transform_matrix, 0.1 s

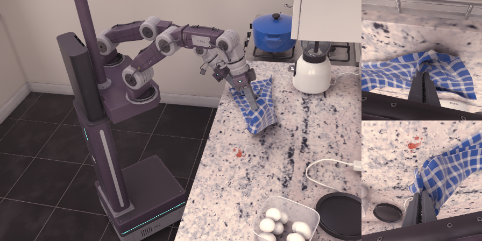R 308 -687 216, 17 -36 -92, 66 74 -16, 5. L 476 -365 42, 40 -54 -74, 81 59 0, 2. Camera -449 -1647 1139, 33 71 -62, 87 -49 -10
right matrix: -0.734 0.656 0.175 0.308 0.572 0.737 -0.360 -0.687 -0.365 -0.164 -0.916 0.216; gripper: 0.005
left matrix: -0.439 0.805 0.398 0.476 0.596 0.593 -0.541 -0.365 -0.672 0.000 -0.741 0.042; gripper: 0.002

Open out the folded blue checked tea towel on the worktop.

right matrix: -0.692 0.702 0.168 0.304 0.619 0.697 -0.362 -0.687 -0.371 -0.146 -0.917 0.216; gripper: 0.000
left matrix: -0.465 0.790 0.401 0.484 0.592 0.614 -0.522 -0.354 -0.658 -0.005 -0.753 0.049; gripper: 0.005
